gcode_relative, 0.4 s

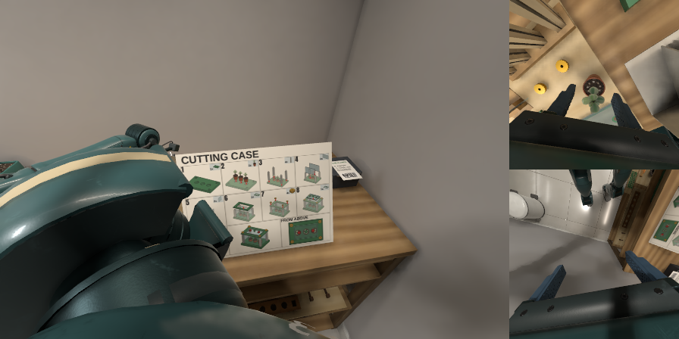R 329 -126 383, 0 0 -100, 0 100 0, 110. L 119 595 87, 0 1 -100, 24 -97 -1, 66. Base. Head 53 38. Camera 81 68 539, 47 62 -62, 80 -61 0

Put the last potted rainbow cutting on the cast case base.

T2 G91 G1 X-0.8 Y0.7 Z-33.2
